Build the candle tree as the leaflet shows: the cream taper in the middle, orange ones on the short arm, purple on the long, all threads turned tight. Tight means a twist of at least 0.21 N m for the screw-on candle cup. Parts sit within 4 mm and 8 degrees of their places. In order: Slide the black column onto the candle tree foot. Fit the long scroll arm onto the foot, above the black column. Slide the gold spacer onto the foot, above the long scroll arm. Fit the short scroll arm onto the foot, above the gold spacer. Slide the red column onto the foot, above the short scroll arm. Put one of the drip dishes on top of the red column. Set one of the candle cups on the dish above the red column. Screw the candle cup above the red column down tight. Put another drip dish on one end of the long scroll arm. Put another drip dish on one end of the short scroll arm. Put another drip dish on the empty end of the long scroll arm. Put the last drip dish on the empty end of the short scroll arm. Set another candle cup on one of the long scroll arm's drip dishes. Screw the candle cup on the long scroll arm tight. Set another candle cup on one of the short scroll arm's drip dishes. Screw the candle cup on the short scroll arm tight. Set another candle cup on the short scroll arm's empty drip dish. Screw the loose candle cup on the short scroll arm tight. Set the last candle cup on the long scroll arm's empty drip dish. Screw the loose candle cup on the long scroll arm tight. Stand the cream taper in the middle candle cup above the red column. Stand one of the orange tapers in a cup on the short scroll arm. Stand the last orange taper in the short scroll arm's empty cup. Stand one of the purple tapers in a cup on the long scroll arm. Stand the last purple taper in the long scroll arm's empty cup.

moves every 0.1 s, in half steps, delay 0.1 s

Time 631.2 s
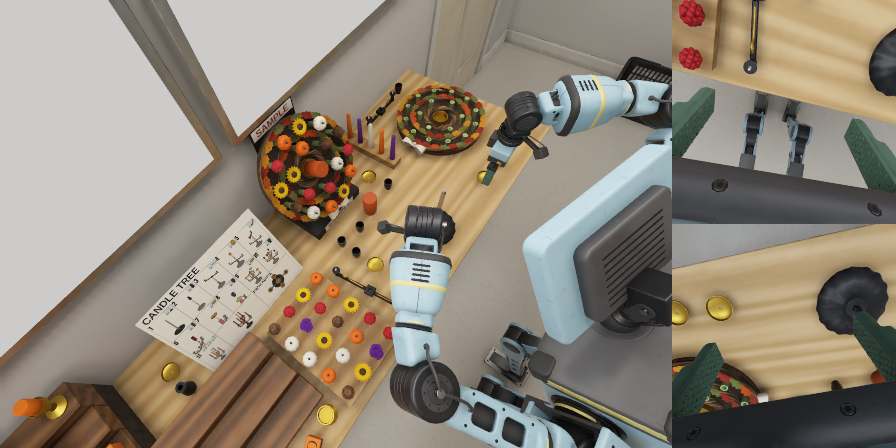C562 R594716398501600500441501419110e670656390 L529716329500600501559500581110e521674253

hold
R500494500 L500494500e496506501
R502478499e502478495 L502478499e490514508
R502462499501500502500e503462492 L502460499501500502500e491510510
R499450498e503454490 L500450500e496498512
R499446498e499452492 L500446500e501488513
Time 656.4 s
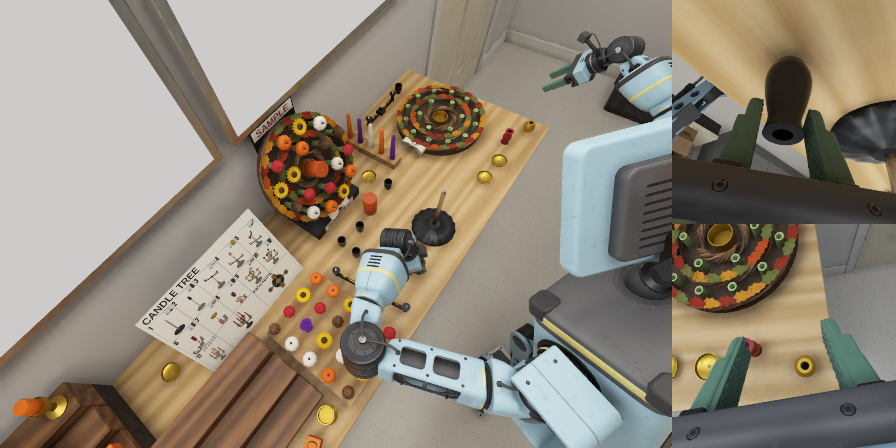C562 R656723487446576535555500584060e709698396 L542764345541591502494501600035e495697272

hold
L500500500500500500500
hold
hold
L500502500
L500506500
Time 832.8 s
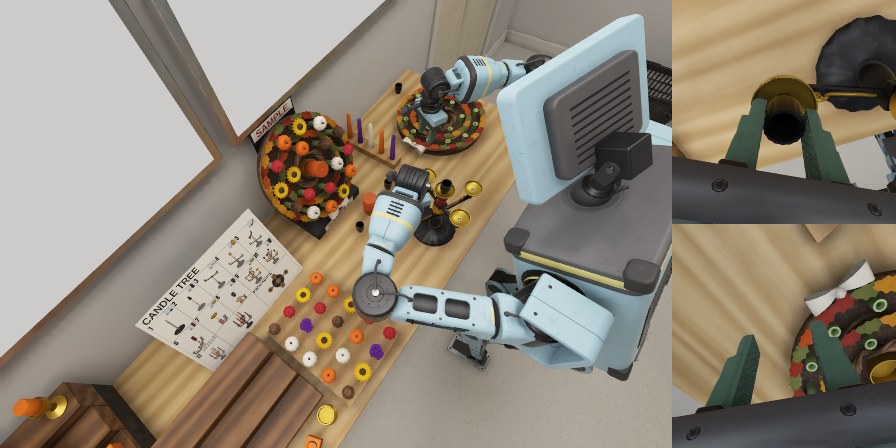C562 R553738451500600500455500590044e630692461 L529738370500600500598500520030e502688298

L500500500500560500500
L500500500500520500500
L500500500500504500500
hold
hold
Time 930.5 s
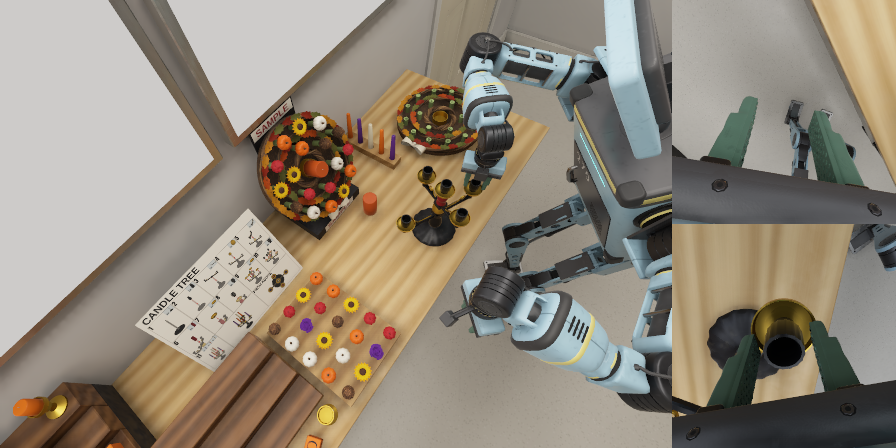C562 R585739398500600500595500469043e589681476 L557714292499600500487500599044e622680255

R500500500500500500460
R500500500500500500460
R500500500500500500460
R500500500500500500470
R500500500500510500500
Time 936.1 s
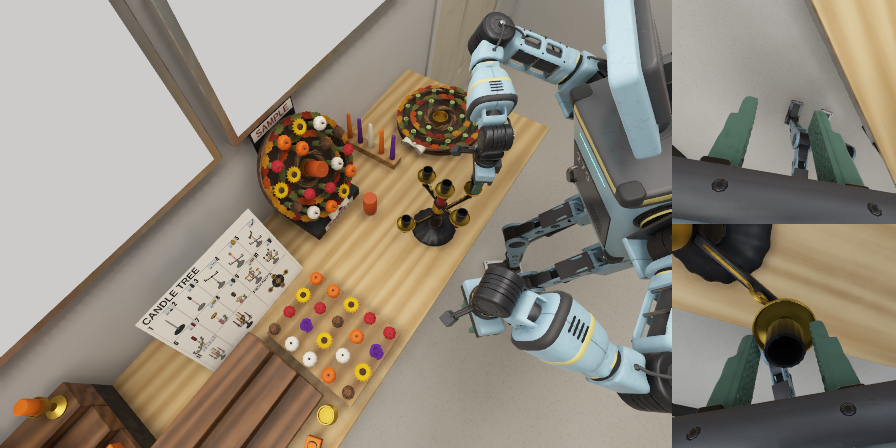C562 R585738398500600500492500600043e591667473 L557714292499600500487500599044e622680255

R500500500500394500500e497512503
R500500500500392500500
R500500500500392500500
R500500500498394501500e498514505
R500500500498394501500
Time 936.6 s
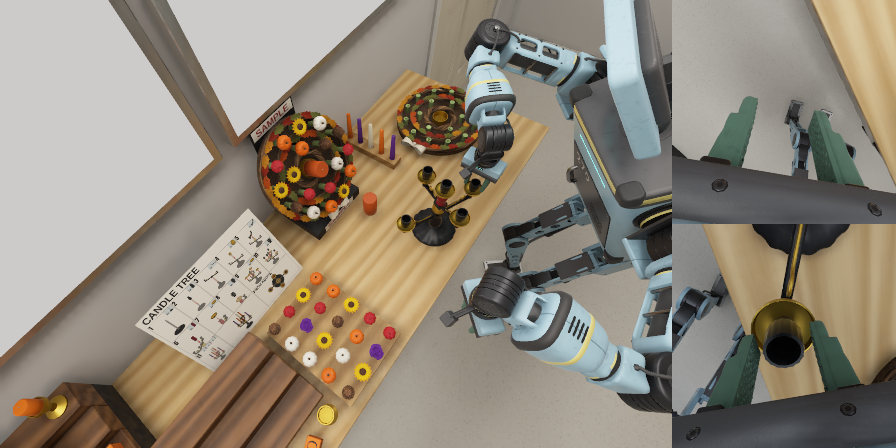C562 R585738398500600500411500546043e591671475 L557714292499600500487500599044e622680255

R500500500500394500500
R500502500500394500500e497510499
R500500500500394500500
R501500502500394500500
R500500500500394500500
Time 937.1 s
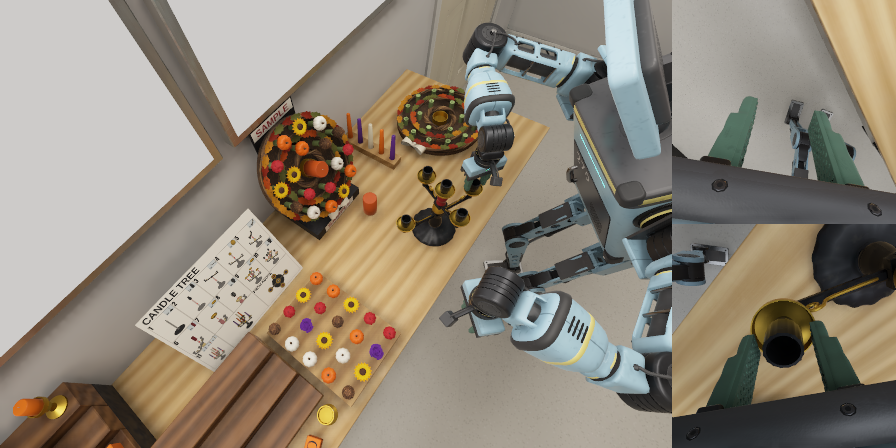C562 R585738398500600500409500458043e590674475 L557714291499600500487500599044e622680255

R500500500500392500500e498510501
R500500500500392500500
R500500500500394500500
R500500500500394500500e498510501
R500500500500394500500
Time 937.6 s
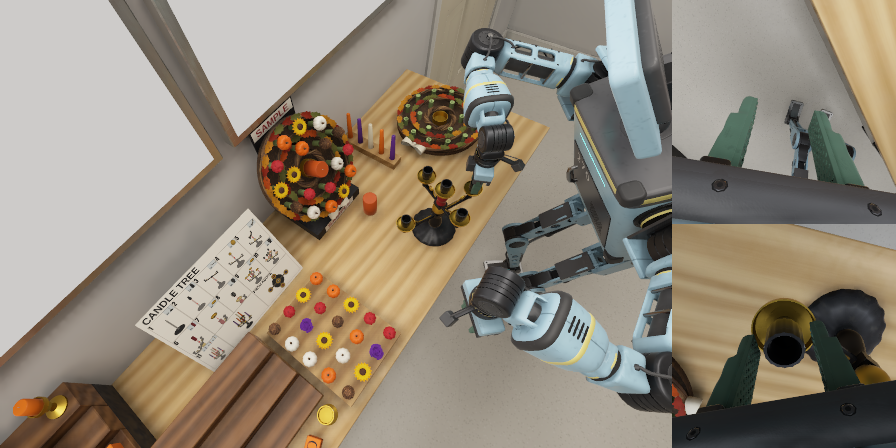C562 R585738398500600500489500401043e589678475 L557714292499600500487500599044e622680255

R500500500500394500500e499508503
R500500500500392500500
R500500500500392500500
R500500500500394500500e499504498
R500500500500404500500
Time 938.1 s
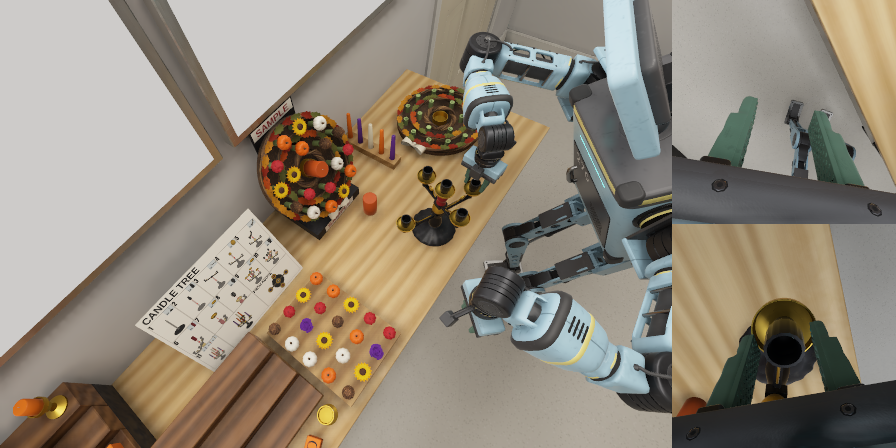C562 R585738398500600500579500438043e589681476 L557714292499600500487500599044e622680255

R500500500500442500500
hold
hold
R500500500500500500460
R500500500500500500460
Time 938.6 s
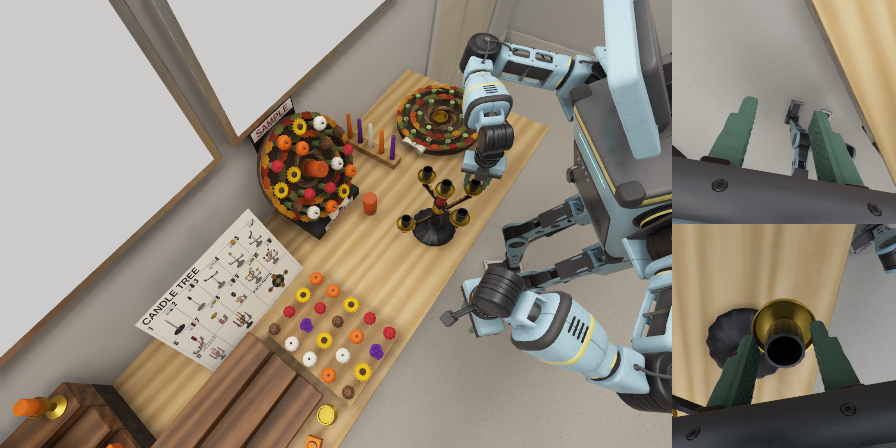C562 R585738398500600500595500470043e589681476 L557714292499600500487500599044e622680255

R500500500500500500460
hold
R500500500500512500500
R500500500500550500500
R500500500500588500500
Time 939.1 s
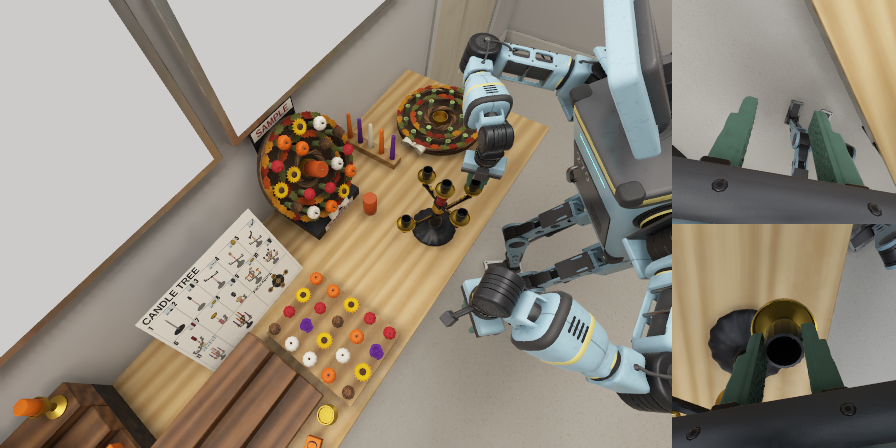C562 R585738398500600500592500462029e589681476 L557714292499600500487500599044e622680255

R500500500500604500500e502486499
R500500500500606500500
R500500500500606500500
R500500500500606500500
R500500500500608500500e502488499
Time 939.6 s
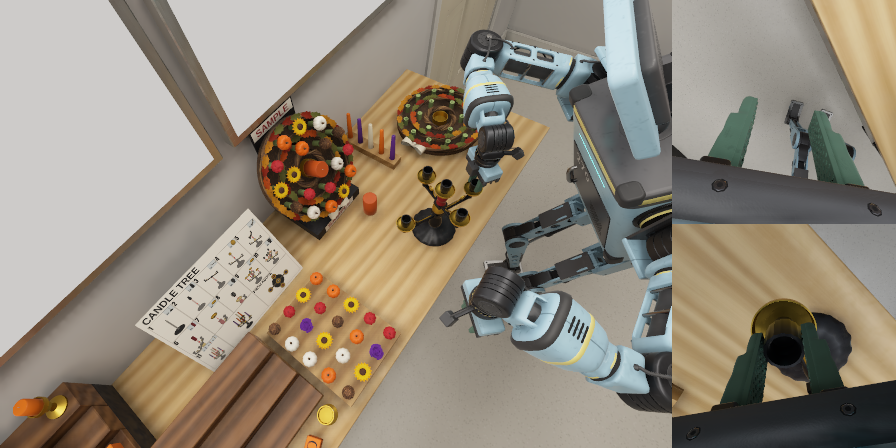C562 R585738398500600500520500402029e589679475 L557714292499600500487500599044e622680255

R500500500500608500500
R500500500500606500500e503484501
R500500500500606500500
R500500500500606500500
R500500500500606500500
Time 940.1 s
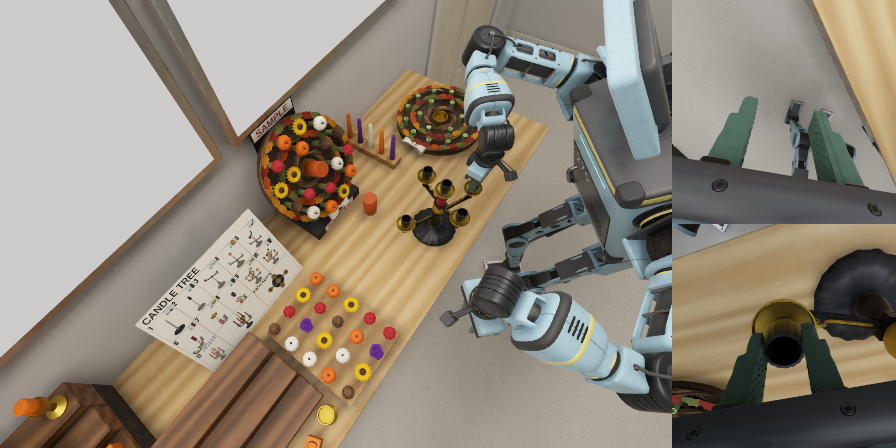C562 R585739398500600500427500432029e590676475 L557714291499600500487500599044e622681255

R500500500499608498500e503482497
R500500500499608498500
R500500500500606500500
R500500500500606500500
R500500500500606500500
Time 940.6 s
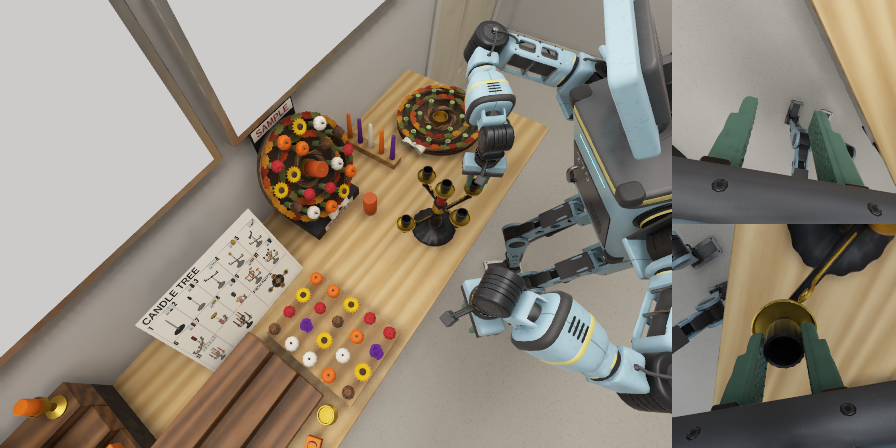C562 R585739398500600500403500526029e590672475 L557714292499600500487500599044e622680255

R500500500500608500500e503484497
R500500500500608500500
R500500500499606498500e505480496
R500500500499606498500
R500500500500606500500
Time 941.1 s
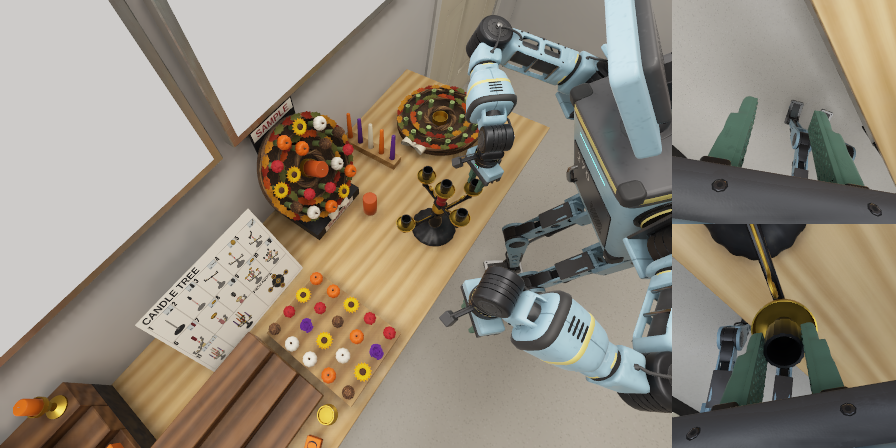C562 R585739398500600500471500596029e591668474 L557714292500600500487500599044e622680255

R500500500500606500500
R500500500500606500500e505482496
R500500500500606500500
R500500500500608500500
R500500500500608500500e508474493
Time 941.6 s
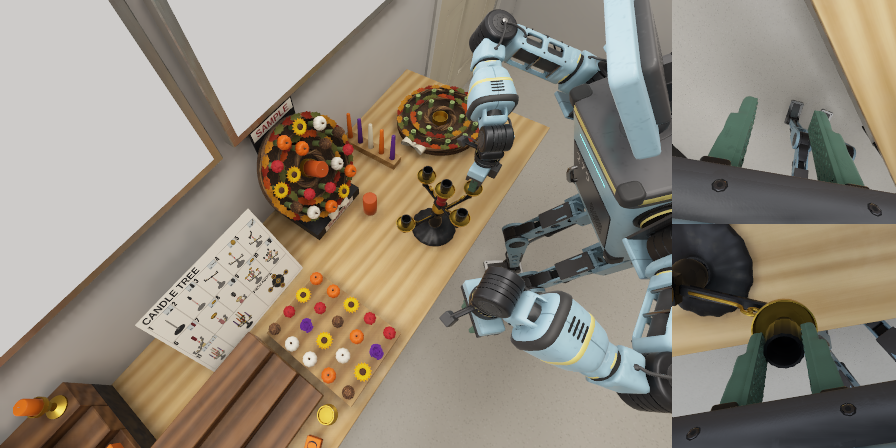C562 R585739398500600500566500575029e592663473 L557714291499600500487500599044e622680255

R500500500500596500500
R500500500500558500500
hold
hold
hold
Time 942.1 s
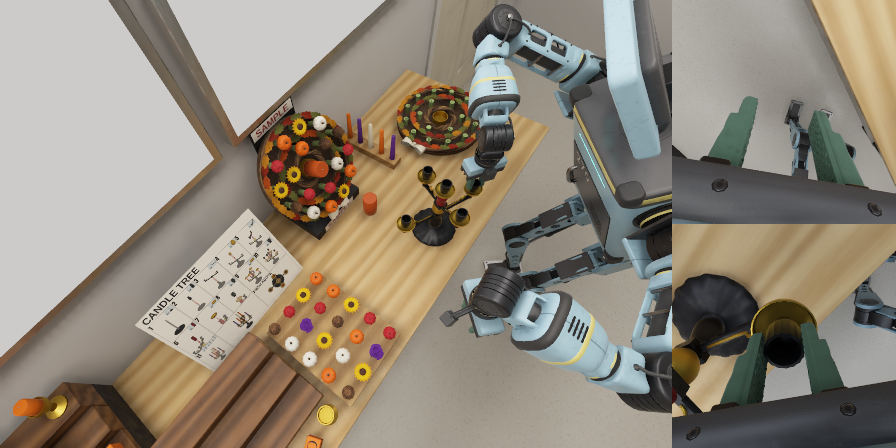C562 R585739398500600500596500528029e594659471 L557714292499600500487500599044e622680255

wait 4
R499500498500500500514
hold
hold
hold
R501500502500490500500
R501500502500450500500
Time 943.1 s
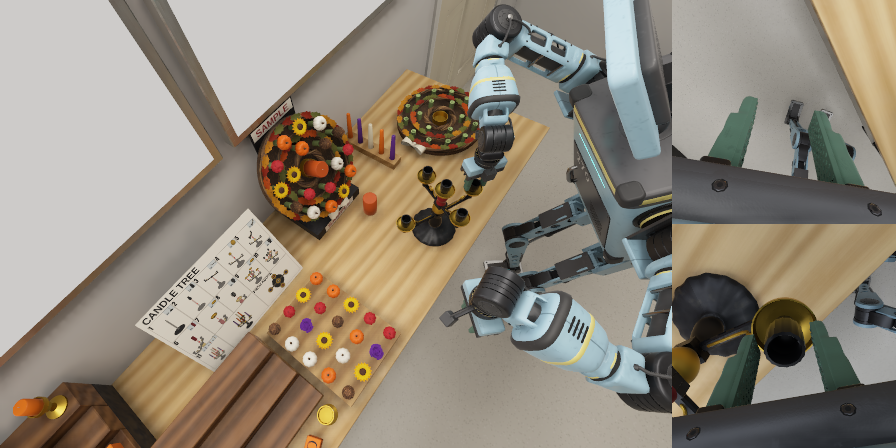C562 R585739398500600500596500528043e594659471 L557714292499600500487500599044e622680255

R500502500500412500500
R500502500500396500500
R500500500500394500500e495516504
R500500500500394500500
R500500500500394500500
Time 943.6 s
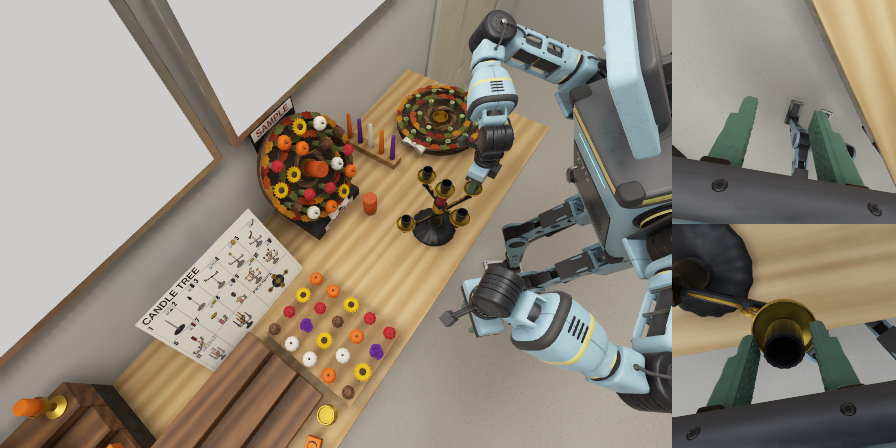C562 R585739398500600500550500586043e592664473 L557714292499600500487500599044e622680255

R500502500500392500500
R500500500500394500500e497512503
R500500500500394500500
R500500500500394500500
R500500500500394500500e497514503
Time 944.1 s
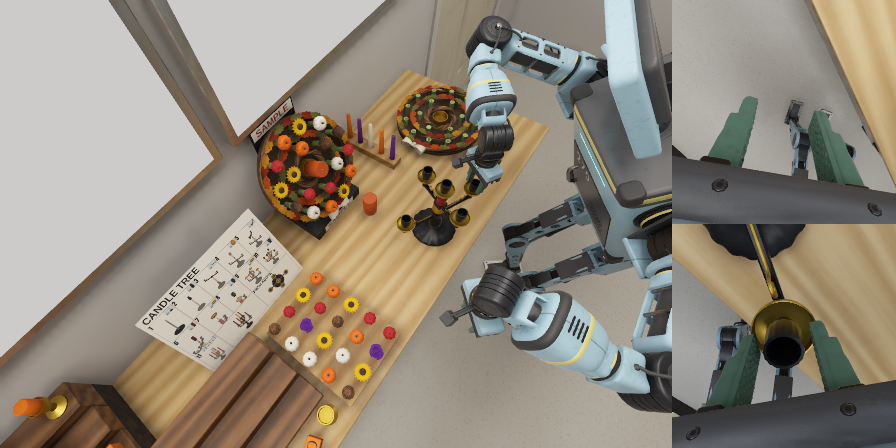C562 R585739398500600500453500588043e591669474 L557714292499600500487500599044e622680255

R500500500500394500500
R500500500500394500500
R500502500500394500500e498512505
R500500500500392500500
R500500500500392500500
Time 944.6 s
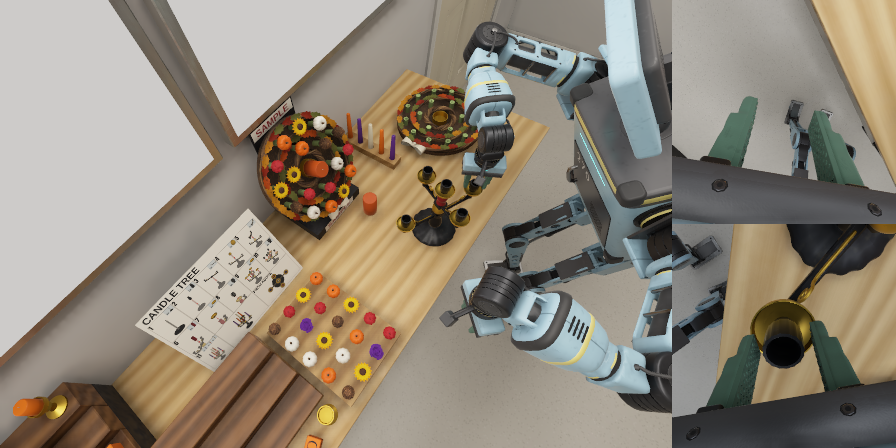C562 R585739398500600500400500507043e590673475 L557714292499600500487500599044e622680255

R500500500499394498500e499508503
R500500500499394498500
R500500500500394500500
R500500500500394500500
R500500500500394500500e499508503
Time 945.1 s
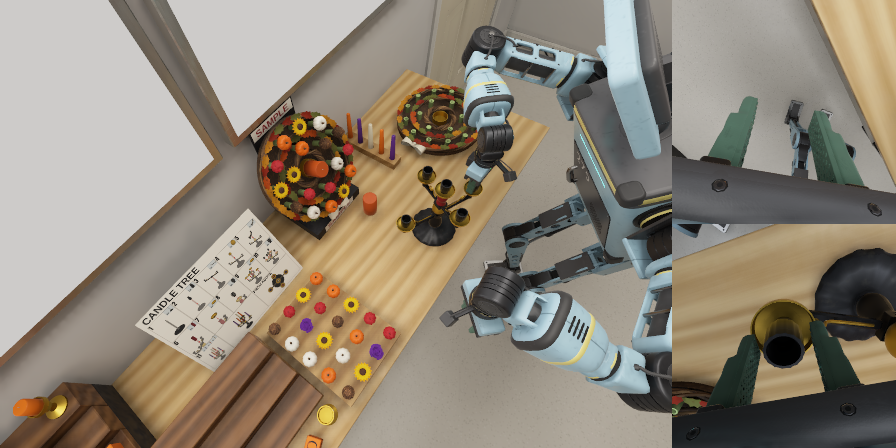C562 R585739398500600500442500419043e590676475 L557714292499600500487500599044e622680255

R500500500500392500500
R500500500500392500500
R500500500500394500500e499508503
R498500501500394500500
R501500502500394500500
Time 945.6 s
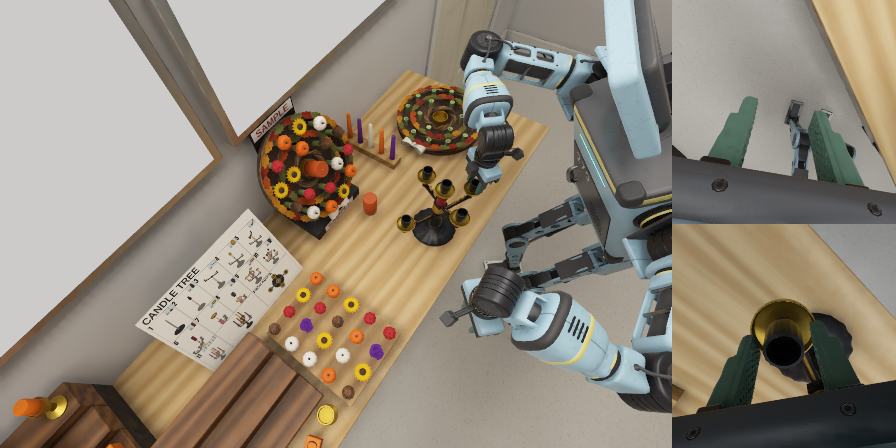C562 R585739398500600500539500408043e589679475 L557714292500600500487500599044e622680255

R500500500500394500500e500506504
R500500500500404500500
R500500500500442500500
hold
R500500500500498500500
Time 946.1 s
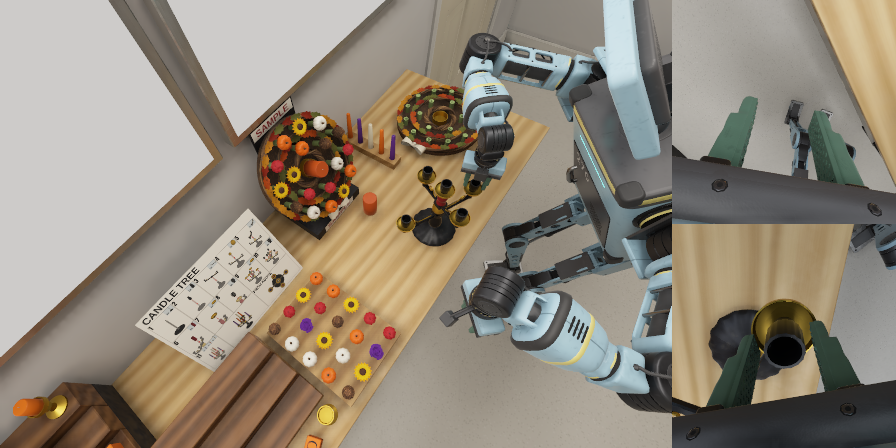C562 R585739398500600500595500468043e589681476 L557714292499600500487500599044e622680255

R500500500500500500460
R500500500500500500460
R500500500500500500460
hold
R500500500500510500500
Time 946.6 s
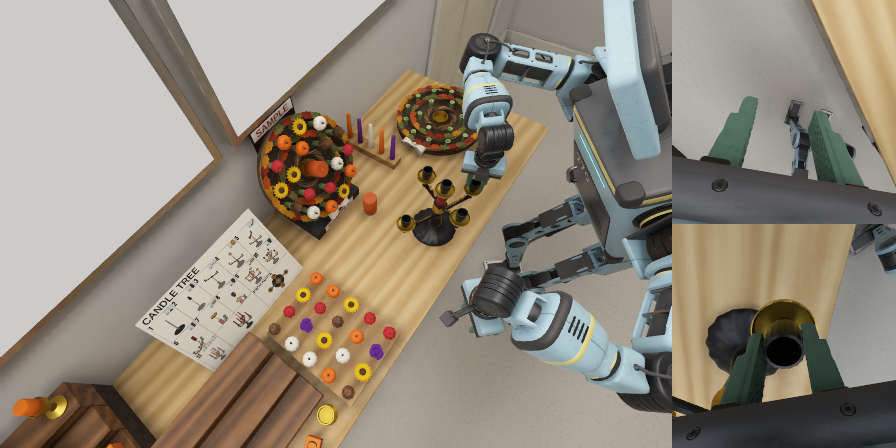C562 R585739398500600500595500470030e589681476 L557714292499600500487500599044e622680255

R500500500500548500500
R500500500500586500500e502488499
R500500500500602500500
R500500500500604500500
R498500501500604500500
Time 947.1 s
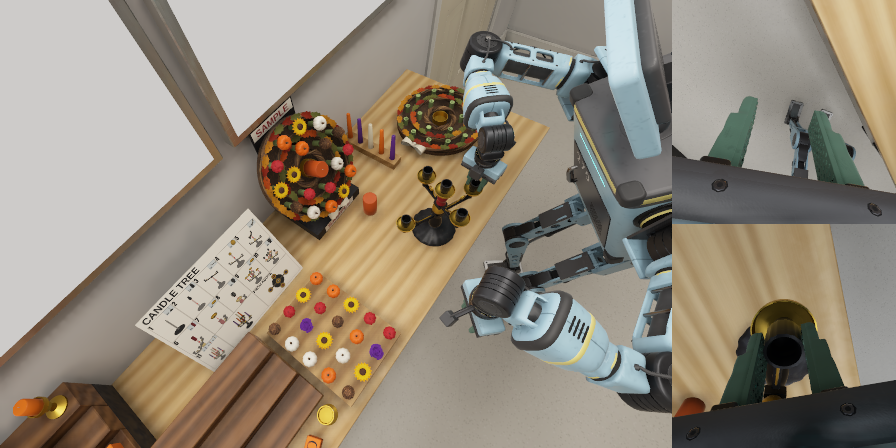C562 R585739398500600500566500425029e589680476 L557714292499600500487500599044e622680255

R498500501500604500500e502488499
R498500501500604500500
R498500501500604500500
R498500501500604500500e502486499
R498500501500604500500
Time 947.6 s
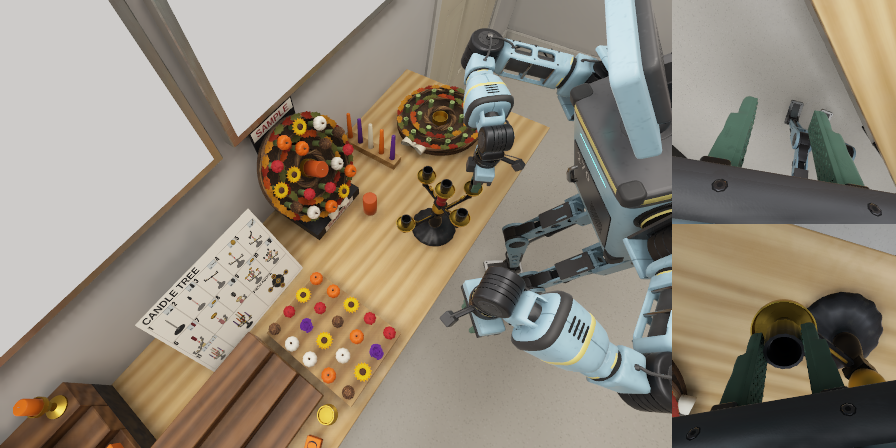C562 R585739398500600500473500404029e589678475 L557714291499600500487500599044e622680255

R498500501500602500500
R498500501500604500500
R498500501502604499500e502484499
R500500500502604499500
R500500500500604500500
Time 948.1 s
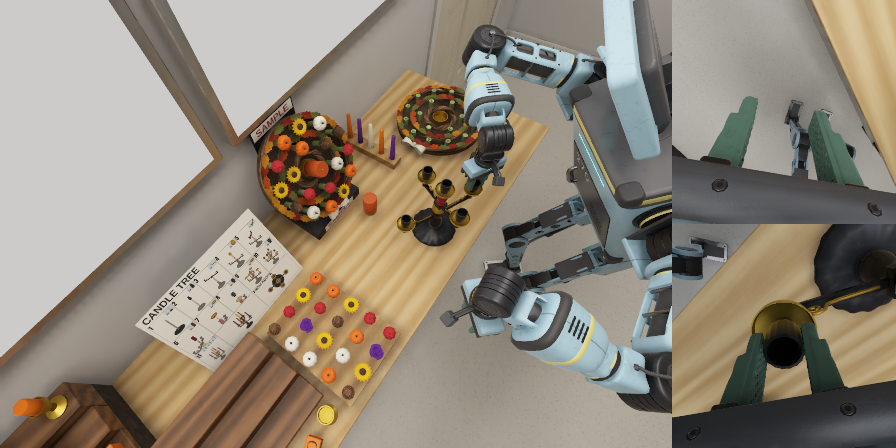C562 R585739398500600500405500469029e590674475 L557714292499600500487500599044e622681255

R500500500500604500500e503484497
R501500502500602500500
R500500500500602500500
R500500500500604500500
R500500500500604500500e504484499
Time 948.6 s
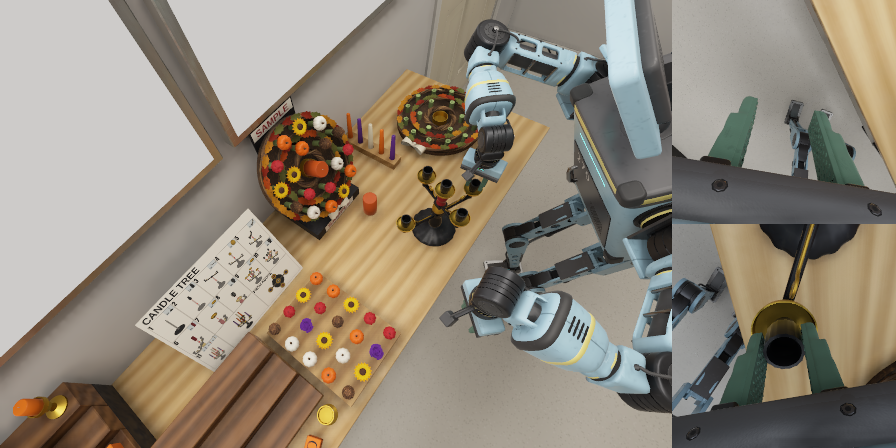C562 R585739398500600500422500562029e591671474 L557714291499600500487500599044e622680255

R500500500500604500500
R500500500500604500500
R500500500500604500500e505480496
R500500500500604500500
R500500500500604500500
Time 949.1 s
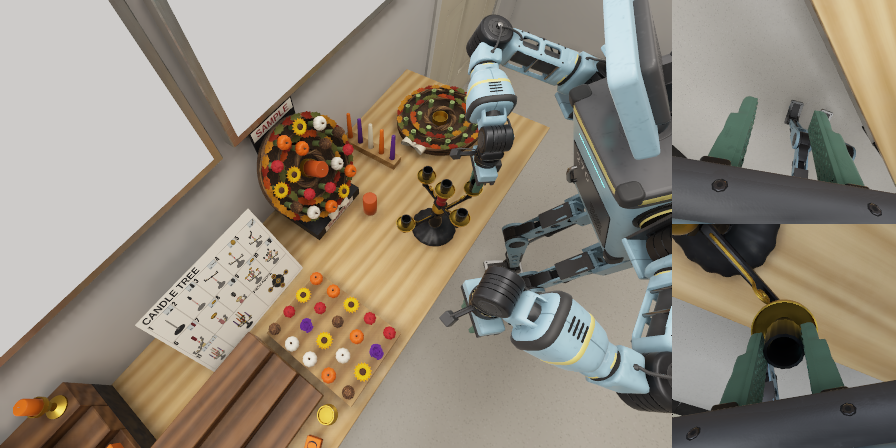C562 R585739398500600500509500600029e592667473 L557714292499600500487500599044e622680255

R500500500500598500500
R500500500500574500500e505482496
R500500500499548498500
R500500500500538500500
R500500500500492500500 L500500500
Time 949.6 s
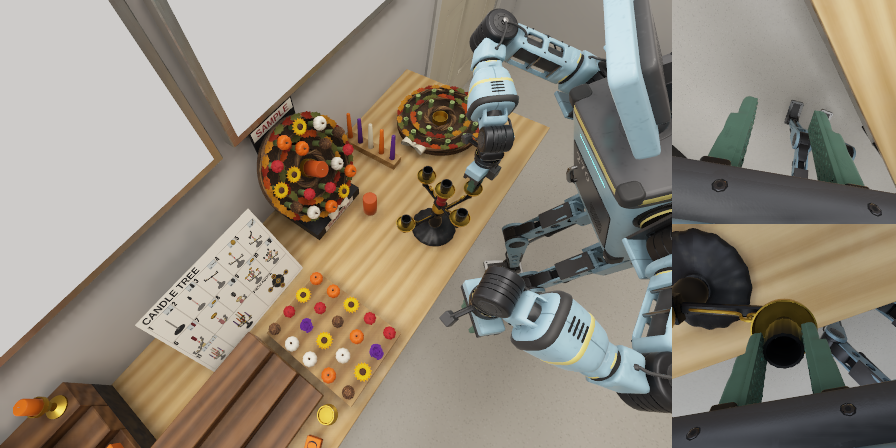C562 R585739398500600500574500567030e593663472 L557714292499600500487500599044e622680255

hold
hold
hold
hold
R500500500500500500515
hold
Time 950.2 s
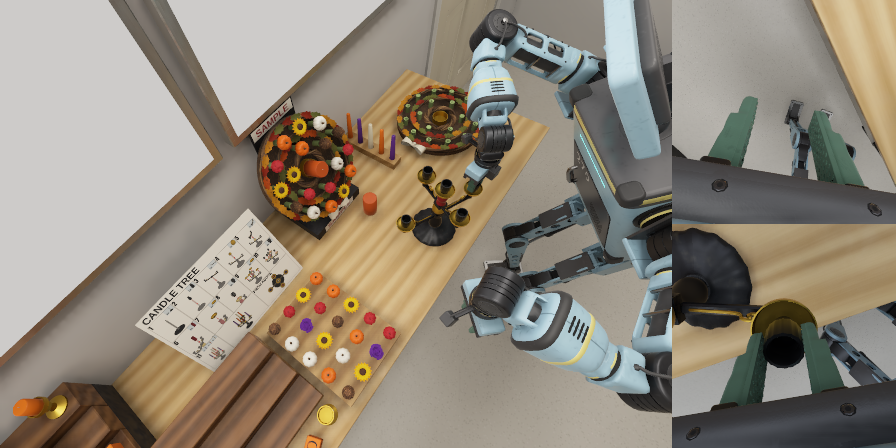C562 R585739398500600500572500569030e592663472 L557714291499600500487500599044e622680255

hold
hold
R500496500
R500482500
R497468503501498502500
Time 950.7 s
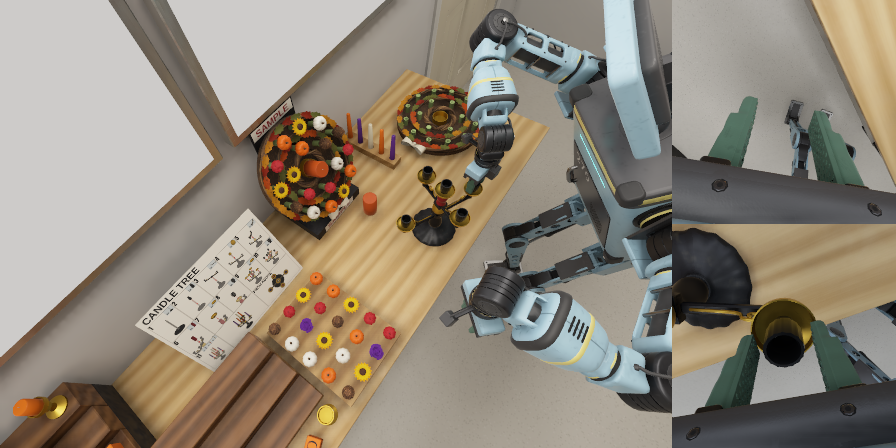C562 R585738398500600500572500569045e593663472 L557714292499600500487500599044e622680255

R488466513
R472472528503496501500
R447484551506492504500
R426496569507490506500
R417500579507488508500e517508543
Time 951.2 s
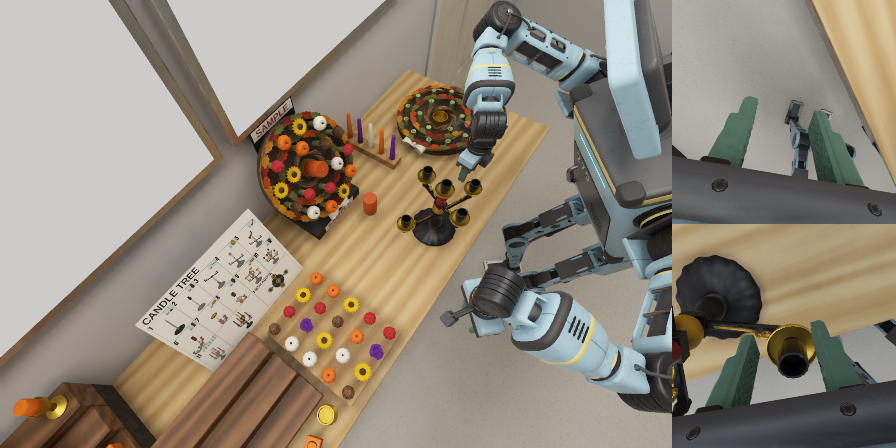C562 R576731406497600503569500573045e595661478 L557714291499600500487500599044e622680255

R413500581507488508497e517504538
R412498582508488510500
R412498582508486510500
R412500583506486510500
R412500583506488510500
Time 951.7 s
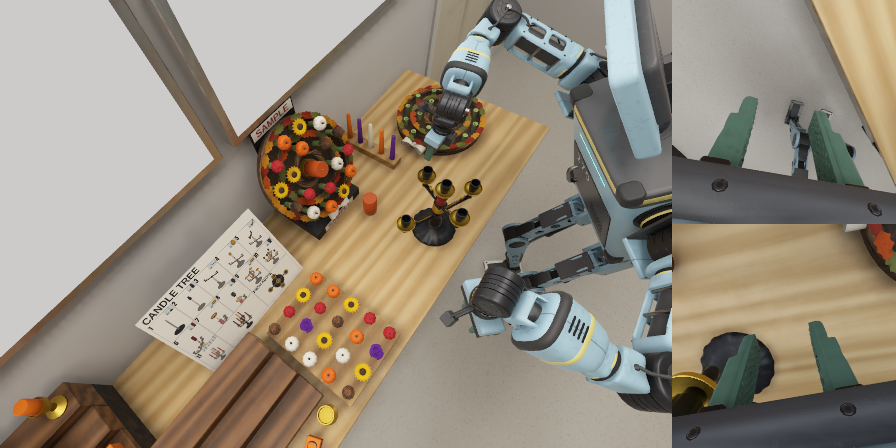C562 R552731429489599509559500581042e599664488 L557714291499600500487500599044e622680255

R413500581506488510500
R412502582506488510500
R411504580506488510500e500512504
R411504580506486510497
R413504579507486512500
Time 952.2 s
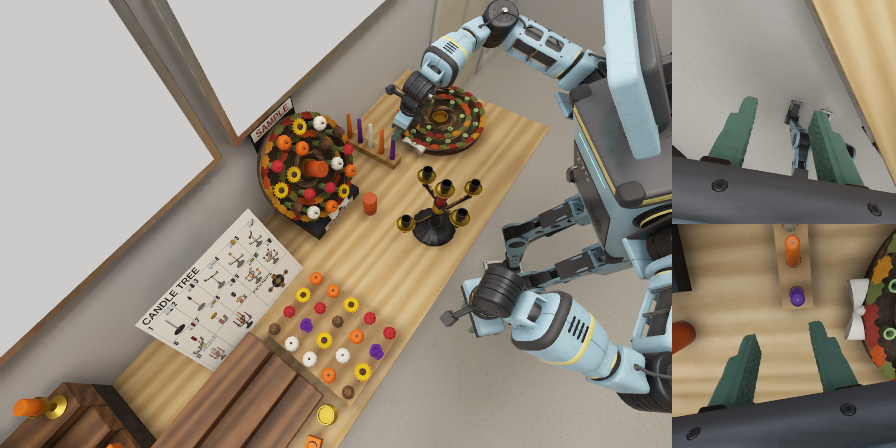C562 R527732452479597512550500587042e600669492 L557714292500600500487500599044e622680255

R414506576505488513500
R423508566504490511500
R437508554504490509500
R456506536
R474502521501496504500
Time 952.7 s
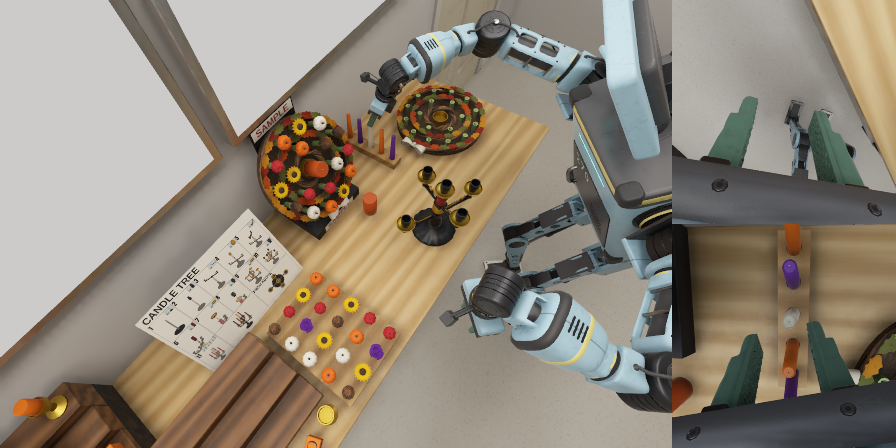C562 R507734471470594514540500592039e597675490 L557714292499600500487500599044e622680255

hold
hold
R499500498
hold
R500502500
R500512500
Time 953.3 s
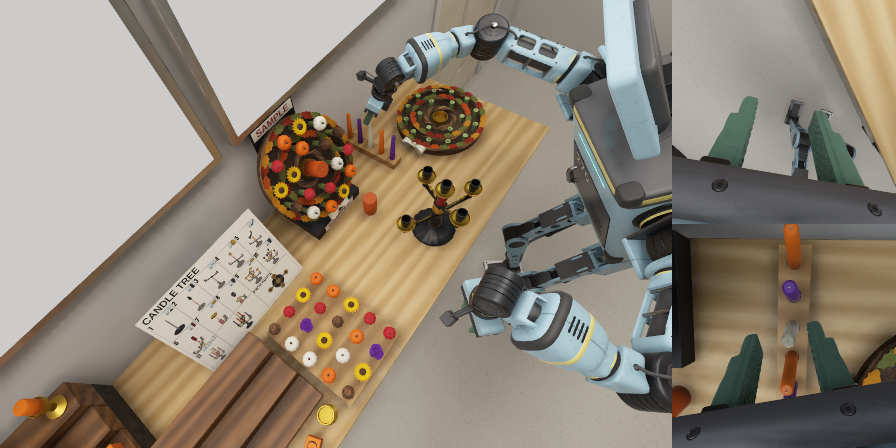C562 R505734472468594514539500592039e596676489 L557714292499600500487500599044e622680255

R500524500500502500500
R500538500
R500548500
R498548501
R498542501
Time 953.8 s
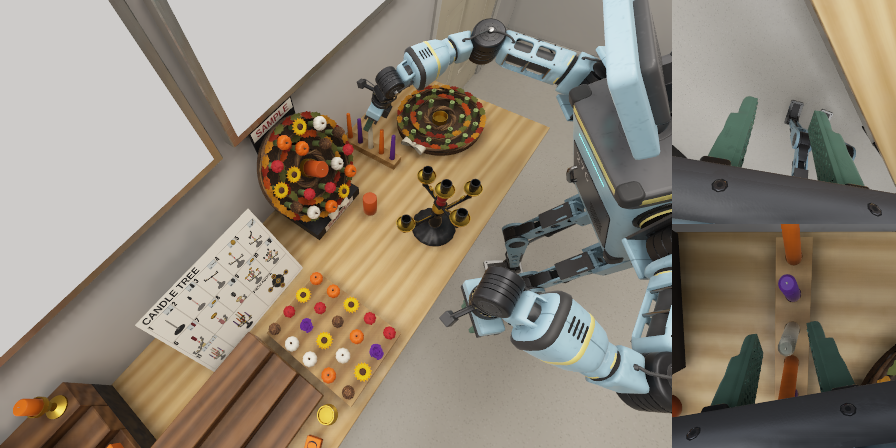C562 R505743472469594514540500592039e595680489 L557714292499600500487500599044e622680255

R500530500
R502520499
R500508500
hold
hold
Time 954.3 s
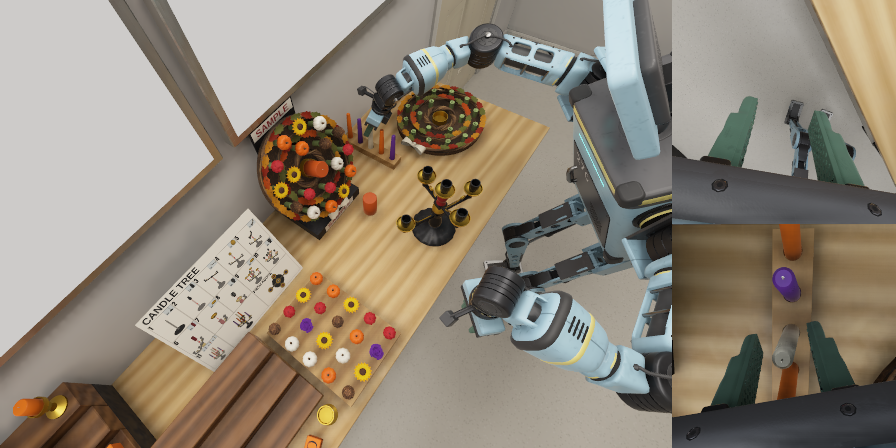C562 R505749472469594514540500592039e594683489 L557714292499600500487500599044e622680255

R500500500500500500461
hold
hold
hold
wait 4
R500482500
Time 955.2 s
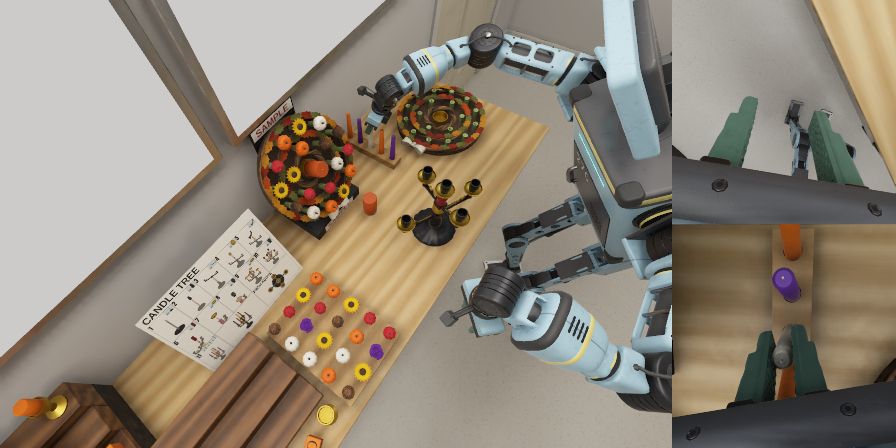C562 R505749472469594514540500592014e594683489 L557714292499600500487500599044e622680255

R500460500e506472500
R502440493498496501500e507464502
R504430481500488500500
R507422457500468500500
R507414429500450500500
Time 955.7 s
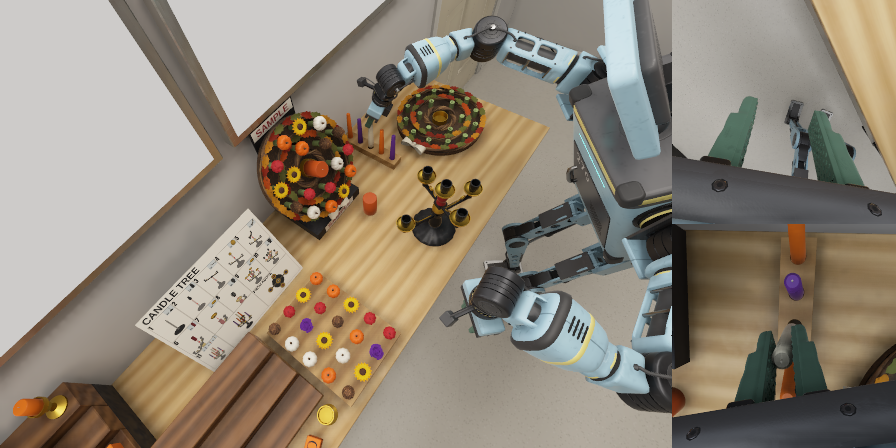C562 R505738471468594512536500593014e596677489 L557714292500600500487500599044e622681255

R510410417500442500500
R515408411500438500500
R523412410500436500500
R532418406500436500500
R545424405498438501500
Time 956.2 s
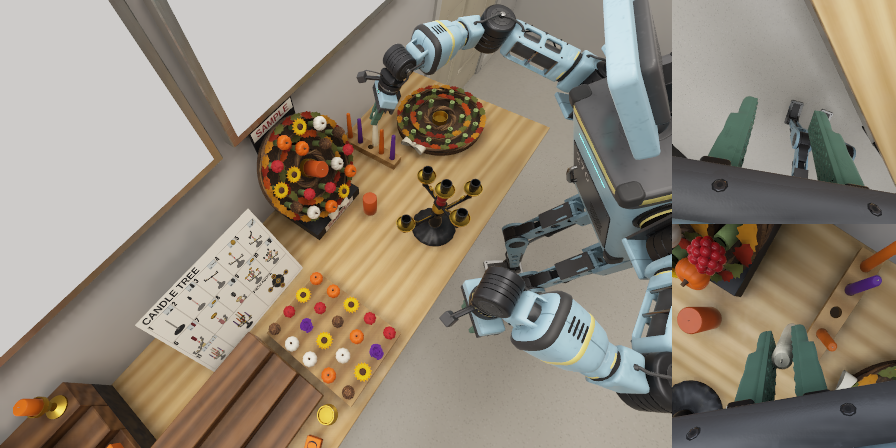C562 R509713448466594494482500598014e597668486 L557714291499600500487500599044e622680255

R555430405498438501500
R565436408500440500500
R572444410500442500500e503472486
R578450409500444500500e505470485
R582454412500446500500
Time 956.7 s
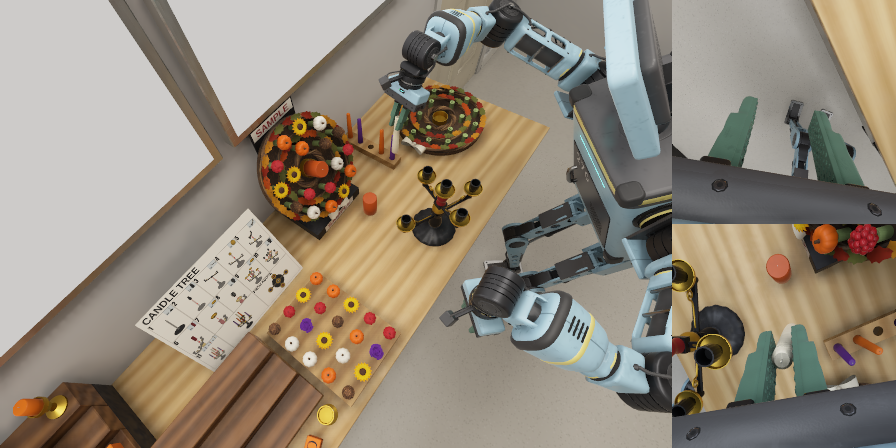C562 R525694422475594476431500572014e598661483 L557714292499600500487500599044e622680255

R584456412499446498500
R583456414499446498500
R575460423500452500500
R563466435500460500500
R545476455500472500500
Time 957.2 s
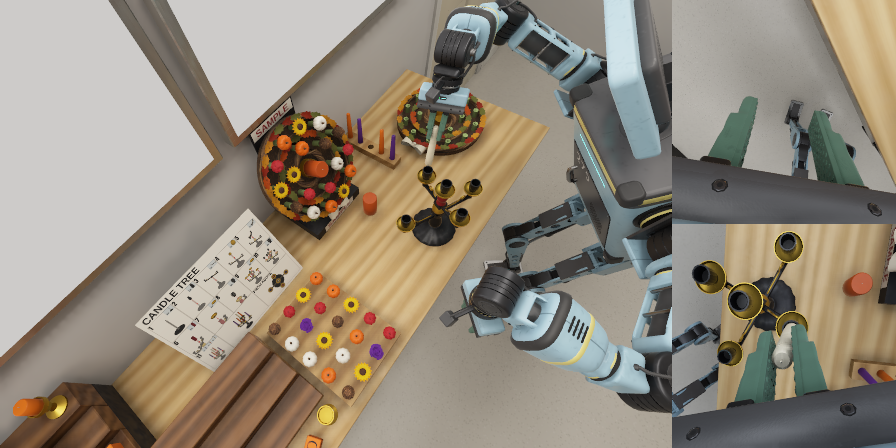C562 R548682399489594467404500530014e597655476 L557714291500600500487500599044e622680255

R526484473500482500500
R512494487
hold
R500500500
hold
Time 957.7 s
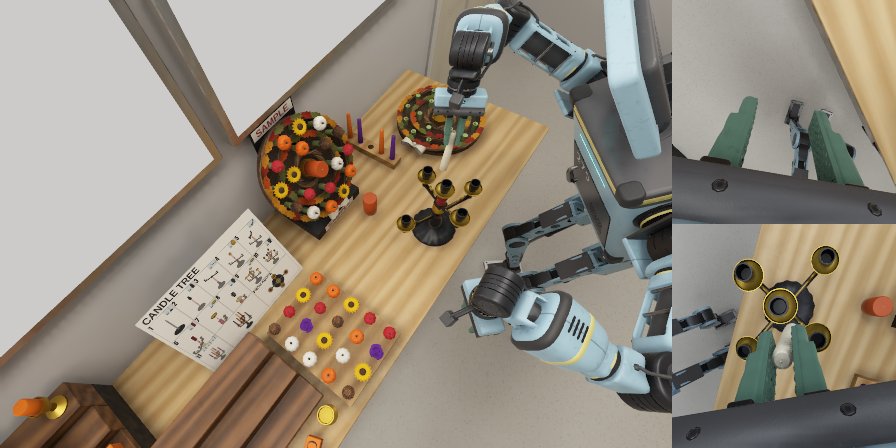C562 R555678392494594466401499515014e597653472 L557714292499600500487500599044e622680255

R500500500
R503504490
R504508477499500498500
R505512464
R506516459
R505514468
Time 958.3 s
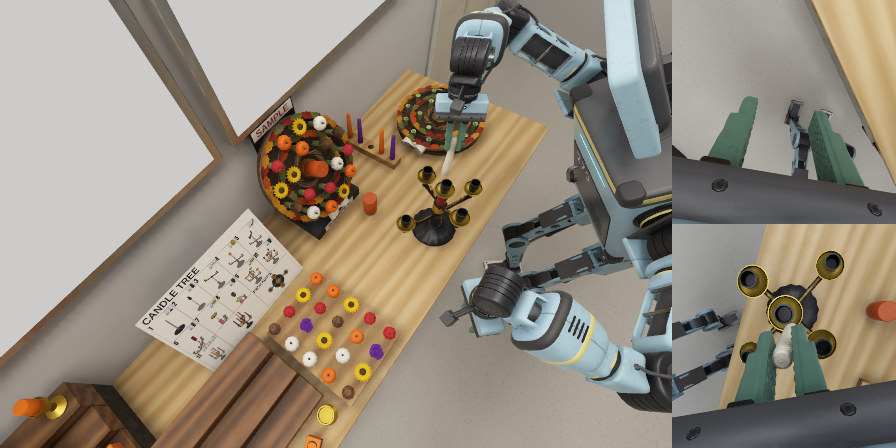C562 R556680387495594466401501515014e596654469 L557714292499600500487500599044e622680255

R504510481
R501506491
hold
R500500500
hold
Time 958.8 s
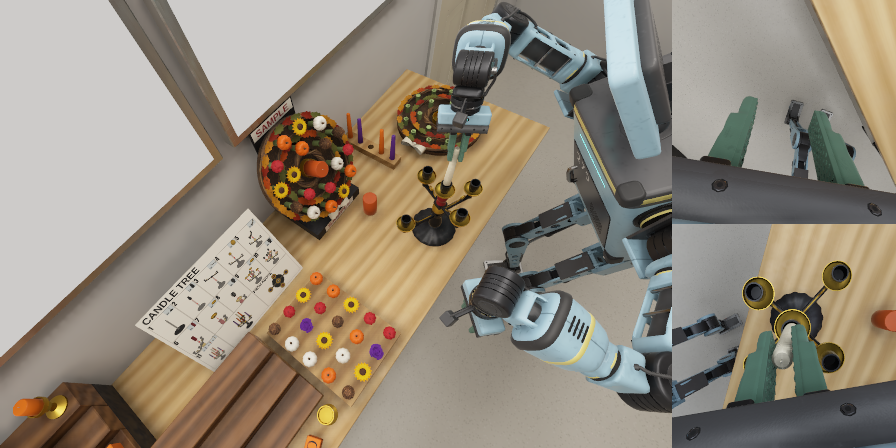C562 R556683382495594466401500515014e594654466 L557714292499600500487500599044e622680255

hold
R500500500
R500504500
R500508500
R500510500
R500508500
R500508500
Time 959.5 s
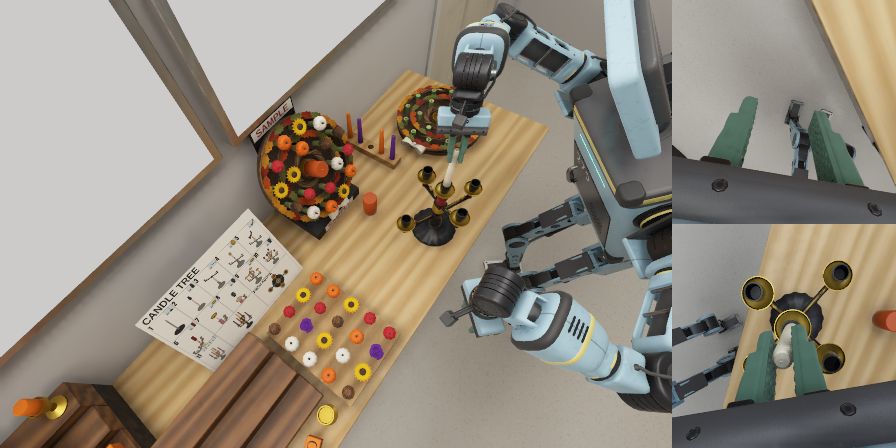C562 R556684382495594466401500515014e594655466 L557714292499600500487500599044e622680255

R500510500e504496505
R500510500e504496505
R502508499e499504503
R500510500e496508501
R500510500e498504501
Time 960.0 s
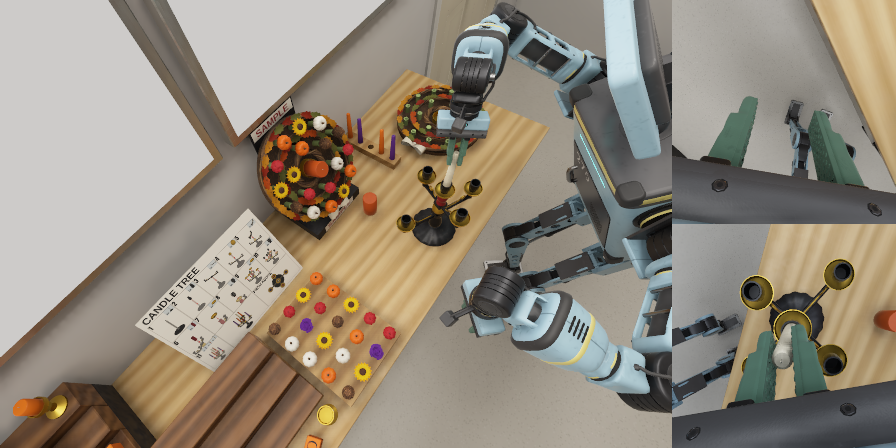C562 R556687382495594466401500515014e594656467 L557714292499600500487500599044e622680255

R500508500
R500508500
R500508500
hold
R500500500
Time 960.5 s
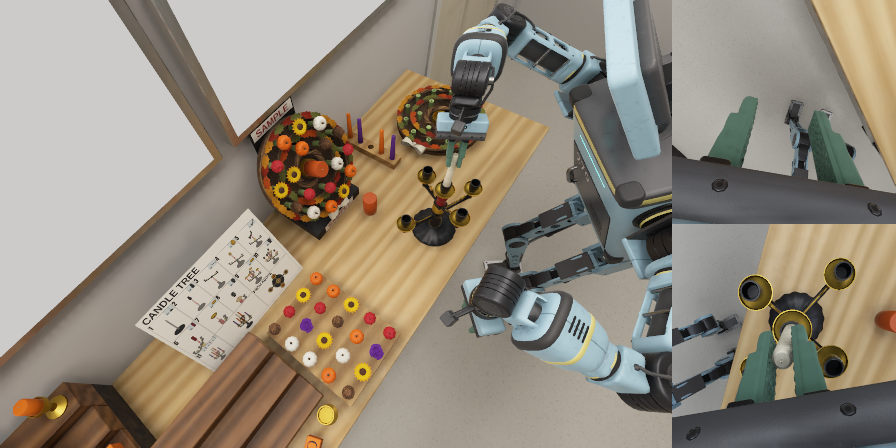C562 R557688382495594466401500515014e594656468 L557714292499600500487500599044e622680255

hold
hold
hold
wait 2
R500494500
R500486500
